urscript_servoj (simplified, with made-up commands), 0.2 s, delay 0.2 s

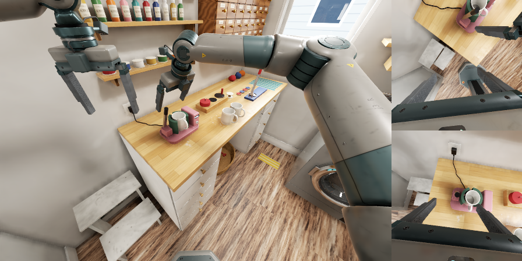R joints 108 13 -93 89 -87 68 -147, 678 98 270, 33 33 -89, 71 -70 0, 127. L joints 132 47 -103 110 122 -97 62, 497 248 351, 0 0 -100, 0 -100 0, 128. Torso joints 734. Camera 140 -1 568, 75 -2 -66, -3 -100 0
right: servoj([1.8930, 0.2294, -1.6248, 1.5493, -1.5153, 1.1849, -2.5730])
right: rq_move(3)
left: servoj([2.2955, 0.8120, -1.8047, 1.9260, 2.1327, -1.6867, 1.0888])
left: rq_move(0)
set_torso([0.734])

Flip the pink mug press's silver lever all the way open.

right: servoj([1.9194, 0.2582, -1.6055, 1.5844, -1.4867, 1.2144, -2.5687])
left: servoj([2.2947, 0.8121, -1.8052, 1.9246, 2.1316, -1.6871, 1.0873])
